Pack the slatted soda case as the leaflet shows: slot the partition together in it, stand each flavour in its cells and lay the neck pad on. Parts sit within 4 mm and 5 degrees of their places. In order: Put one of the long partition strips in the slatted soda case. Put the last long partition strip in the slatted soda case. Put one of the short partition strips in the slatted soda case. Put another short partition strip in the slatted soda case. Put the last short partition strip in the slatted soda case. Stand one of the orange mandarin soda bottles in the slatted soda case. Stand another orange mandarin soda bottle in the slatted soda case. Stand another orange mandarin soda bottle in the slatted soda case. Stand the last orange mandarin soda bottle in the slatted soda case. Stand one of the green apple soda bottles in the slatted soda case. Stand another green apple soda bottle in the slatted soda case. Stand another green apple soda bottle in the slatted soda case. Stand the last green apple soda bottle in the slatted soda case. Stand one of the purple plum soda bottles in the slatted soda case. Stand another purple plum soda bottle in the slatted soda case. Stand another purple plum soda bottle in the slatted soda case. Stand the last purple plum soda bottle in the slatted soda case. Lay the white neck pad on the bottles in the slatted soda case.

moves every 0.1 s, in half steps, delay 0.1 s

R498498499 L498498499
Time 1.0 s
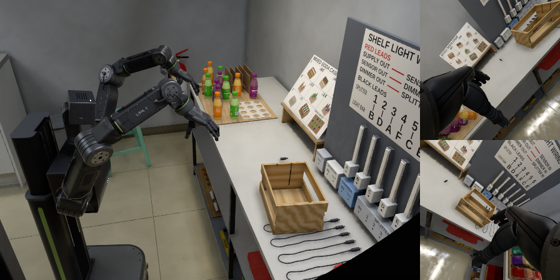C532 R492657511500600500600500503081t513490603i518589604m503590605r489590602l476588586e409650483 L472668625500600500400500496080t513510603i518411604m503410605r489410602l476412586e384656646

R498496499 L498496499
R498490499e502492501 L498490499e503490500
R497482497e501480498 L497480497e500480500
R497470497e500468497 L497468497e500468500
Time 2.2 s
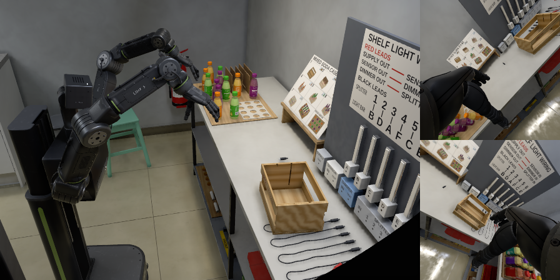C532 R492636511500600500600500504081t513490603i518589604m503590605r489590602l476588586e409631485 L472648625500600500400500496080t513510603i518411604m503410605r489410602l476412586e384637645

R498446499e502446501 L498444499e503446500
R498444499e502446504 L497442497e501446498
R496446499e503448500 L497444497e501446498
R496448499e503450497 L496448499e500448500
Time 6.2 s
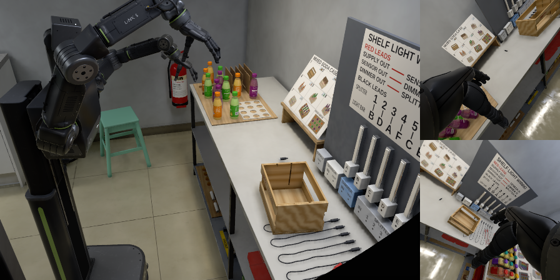C532 R492589511500600500600500503081t513490603i518589604m503590605r489590602l476588586e409581483 L472674664498600496402498517080t513510603i518411604m503410605r489410602l476412586e379652678

L541536410509532495500e561538488
L521514448505518497500
hold
hold
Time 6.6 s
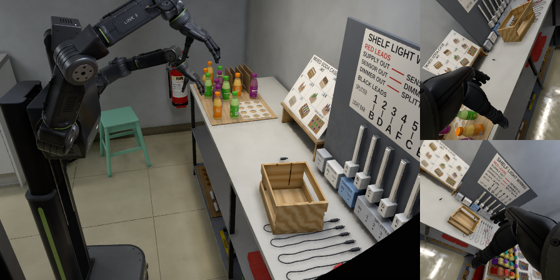C532 R492589511500600500600500503081t513490603i518589604m503590605r489590602l476588586e409582483 L478679652500600500405499532080t513510603i518411604m503410605r489410602l476412586e387656676

hold
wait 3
L497498497
L495496496
hold
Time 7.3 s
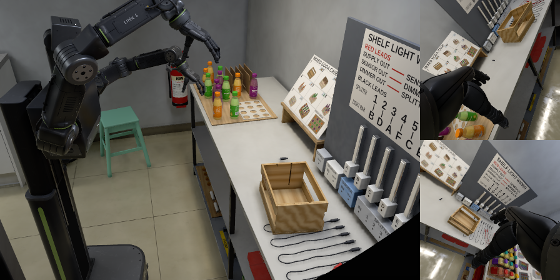C532 R492589512500600500600500503081t513490603i518589604m503590605r489590602l476588586e409582483 L478679652500600500405500532080t513510603i518411604m503410605r489410602l476412586e387656676

hold
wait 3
Li501500500r500511501l500503502
L497498497i502500500m501500500r500539494l501520506
Lm502500500r501552474l505547495
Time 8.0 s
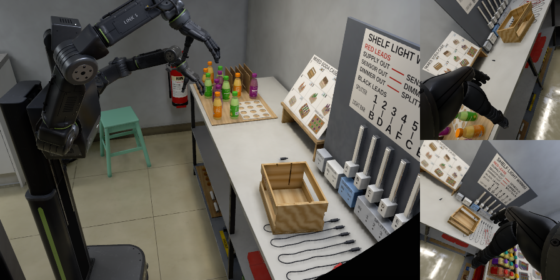C532 R492589512500600500600500503081t513490603i518589604m503590605r489590602l476588586e409582483 L478679652500600500405500532080t513510603i518411604m503410605r489416603l476414587e387656676

Lr502542458l506552471
Lr502520460l504534461
Lr500504477
Lr501501492l500500486
